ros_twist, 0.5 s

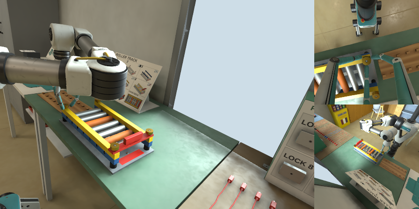R 365 -28 87, 0 0 -100, 57 82 0, 34, tips 0 -24 200, 21 12 199, -20 12 199. Base. Camera 195 -814 453, 62 68 -38, 77 -61 16

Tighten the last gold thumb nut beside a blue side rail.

twist: {linear: {x: 0.001, y: 0.000, z: -0.005}, angular: {x: 0.00, y: 0.00, z: 0.05}}
gripper: {position: 0.010}
thumb: {thumb_x: 0.000, thumb_y: 0.030, thumb_z: -0.007}
index: {index_x: -0.025, index_y: -0.015, index_z: -0.007}
middle: {middle_x: 0.028, middle_y: -0.016, middle_z: -0.007}
cmd_vel: {linear: {x: 0.000, y: 0.000}, angular: {z: 0.000}}
